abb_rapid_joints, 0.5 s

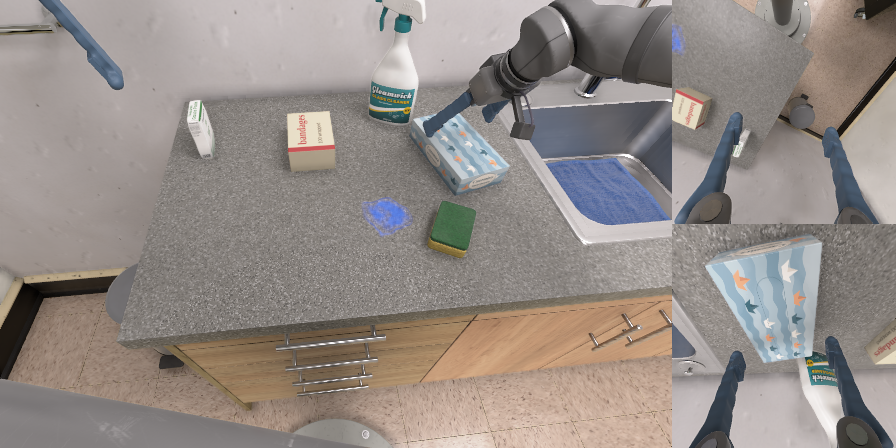R joints 104 34 -113 84 -104 57 -172, 708 -145 87, 44 24 -87, -48 88 0, 124. L joints 151 68 -122 112 -112 136 -155, 384 382 300, 0 0 -100, -56 83 0, 124. Camera 93 12 509, 60 9 -80, 16 -99 0
T_ROB_R: MoveAbsJ [104.1,33.8,-112.6,84.4,-103.7,57.1,-171.6], vmax, fine, tool0;
T_ROB_R: g_MoveTo 124.0;
T_ROB_L: MoveAbsJ [151.4,68.2,-121.6,112.1,-112.0,135.8,-154.8], vmax, fine, tool0;
T_ROB_L: g_MoveTo 124.0;

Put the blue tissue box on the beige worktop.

T_ROB_R: MoveAbsJ [100.4,33.3,-113.2,83.6,-105.8,53.6,-169.4], vmax, fine, tool0;
